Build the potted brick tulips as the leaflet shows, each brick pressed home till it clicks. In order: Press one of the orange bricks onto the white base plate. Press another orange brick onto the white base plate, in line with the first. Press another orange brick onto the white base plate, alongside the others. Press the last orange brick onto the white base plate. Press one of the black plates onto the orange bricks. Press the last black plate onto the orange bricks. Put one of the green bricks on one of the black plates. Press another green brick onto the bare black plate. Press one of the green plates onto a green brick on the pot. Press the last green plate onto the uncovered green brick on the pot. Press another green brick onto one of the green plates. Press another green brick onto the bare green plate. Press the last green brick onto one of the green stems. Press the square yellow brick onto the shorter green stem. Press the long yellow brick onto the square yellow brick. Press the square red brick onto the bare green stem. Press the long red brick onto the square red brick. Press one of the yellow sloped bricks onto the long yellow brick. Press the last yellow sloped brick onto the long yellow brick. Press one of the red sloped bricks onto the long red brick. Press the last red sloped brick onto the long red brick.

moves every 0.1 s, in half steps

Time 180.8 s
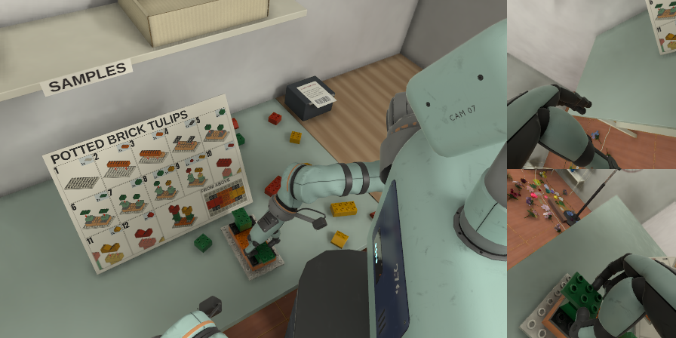C548 R513705367501600500414501449016t514519591i514558592m505537553e602662396 L466655288500600500599500485081t513510603i518411604m503410605e481608210

hold
hold
R500502500
R500508500
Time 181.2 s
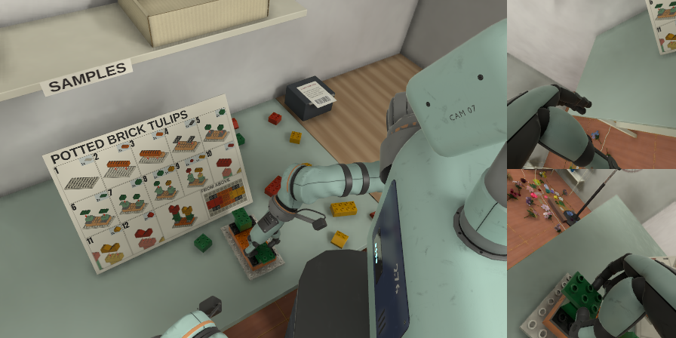C548 R513706367501600500414501449016t514519591i514558592m505537553e603662396 L466655288500600500599500485081t513510603i518411604m503410605e481608210

R503514499
R503516499
R502514501
Rt501514495i503486495
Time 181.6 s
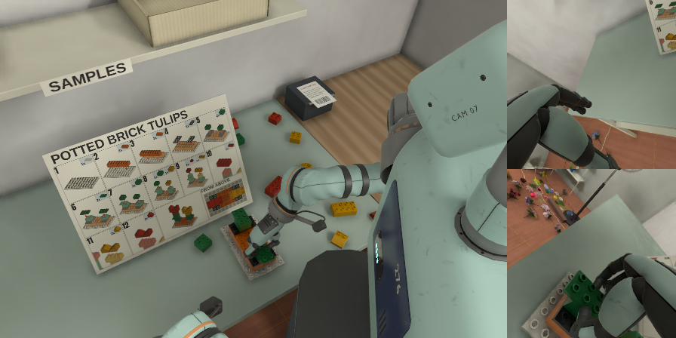C548 R513707367501600500414501449015t514519589i514557589m505537553e603662396 L467655288500600500599500485081t513510603i518411604m503410605e481608210

hold
hold
R503504499t500507498i500492498
R503498499t499500500i499499500
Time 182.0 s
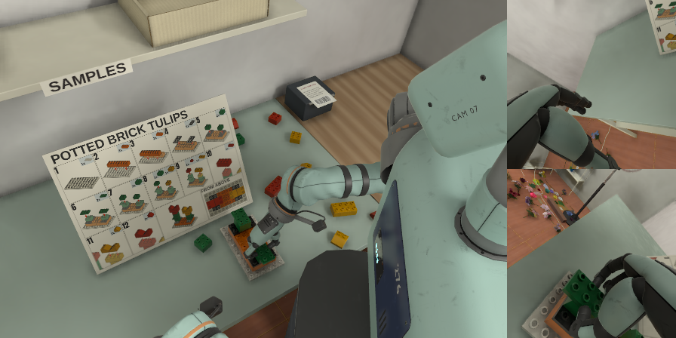C548 R513707367501600500414501450015t514520590i516558590m505537553e603662396 L466655288500600500599500485081t513510603i518411604m503410605e481608210

R503496499t499499500i498500500
R502498501500500500500t499498500i499500500
Rt499497499i499501499
Rt499497500i500502500
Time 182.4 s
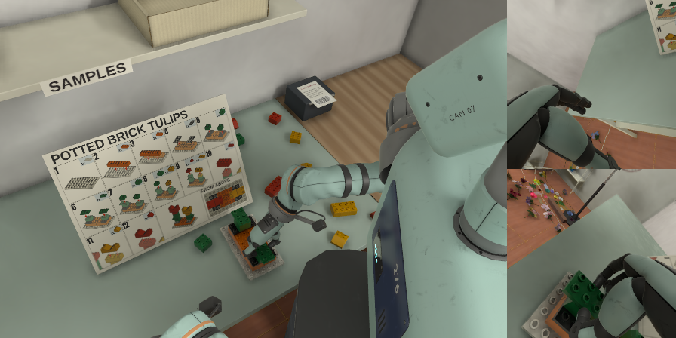C548 R513707367501600500414501449018t514518590i514559590m505537553e603662396 L466655288500600500599500485081t513510603i518411604m503410605e481608210

R501498498t500496500i500503500
hold
Rt500499500i499502500m500499503
Ri499502501m500500505
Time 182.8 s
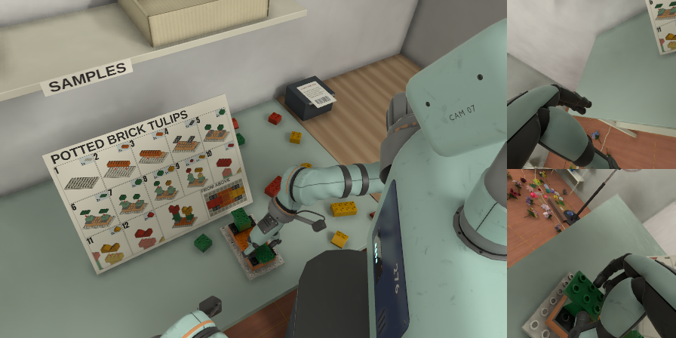C548 R513707367501600500414501449023t513514590i514562590m505537553e603662396 L466655288500600500599500485081t513510603i518411604m503410605e481608210

R503488499m500500505
R503472499m500500505e500500500
R503470499t501503501i501496501m500500506
R501482498501502503500t501509501
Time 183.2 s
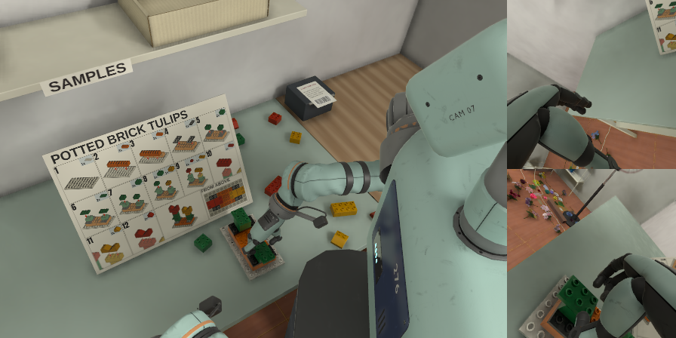C548 R513704367501600500414501450023t513514590i513564591m505537559e603662396 L466655288500600500599500485081t513510603i518411604m503410605e481608210

Rt501510500i500495500
Rt501507500i500495500
Rt501500500i500495500
Rt501501500i501495500
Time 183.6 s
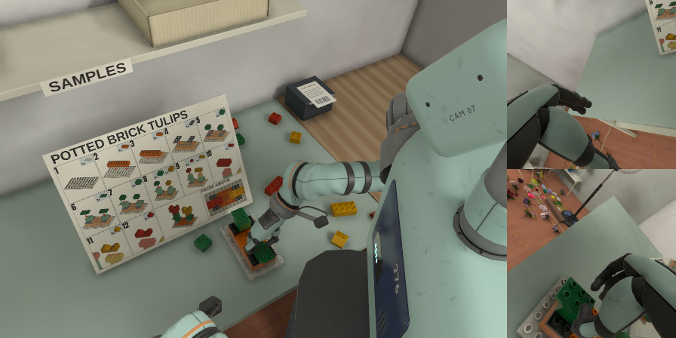C548 R513702367500600500413500450011t514523591i514557592m505537563e603662396 L466655288500600500599500485081t513510603i518411604m503410605e481608210

Rt500499500i501495500
Rt500502500
Rt500503500i500498500
Rt500501499i500498499
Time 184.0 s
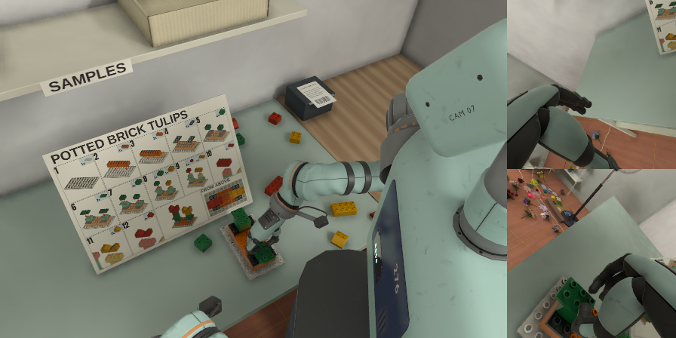C548 R513703367500600500413500450008t515524591i515553592m505537563e603662396 L466655288500600500599500485081t513510603i518411604m503410605e481608210

Rt500506497i501493497m500500498
R503502499t500500499i500499500m500499500
R503510499t500505498i500496498m500500499
R503516499t500499502i499504502m500500501
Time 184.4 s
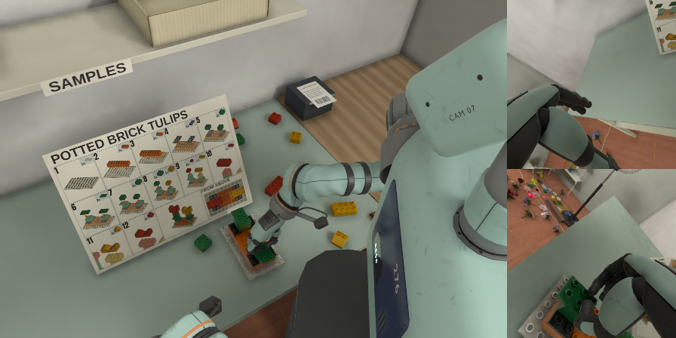C548 R513703367500600500413500450003t515527589i515549590m505536562e603662395 L466655288500600500599500485081t513510603i518411604m503410605e481608210

R502520501
R502520501i499505503
Rt500497503i499506504
Ri498507505
